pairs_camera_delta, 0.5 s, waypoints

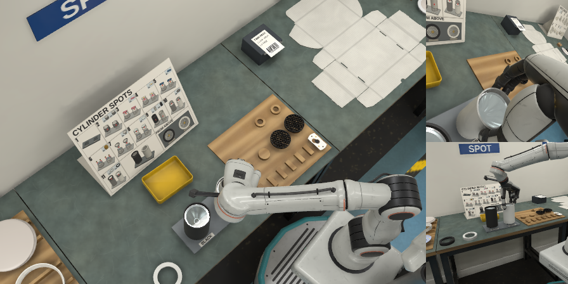R 53 149 1519, -6 44 90, 25 -86 44, 77, tips 21 17 177, 34 115 178, 9 115 178, -15 61 80, -31 60 73. Base. Camera 1566, 4 -45 -89

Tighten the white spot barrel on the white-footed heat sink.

position x=-1 y=+1 z=+0 rotation rx=-1.7 ry=+13.8 rz=+25.1 grip=-15 thumb thumb_x=+5 thumb_y=+26 thumb_z=-3 index index_x=-2 index_y=-14 index_z=-1 middle middle_x=+0 middle_y=-12 middle_z=-2 ring ring_x=+0 ring_y=+1 ring_z=+0 little little_x=+1 little_y=+0 little_z=+0 | base forward=+0 left=+0 turn_left=+0.0
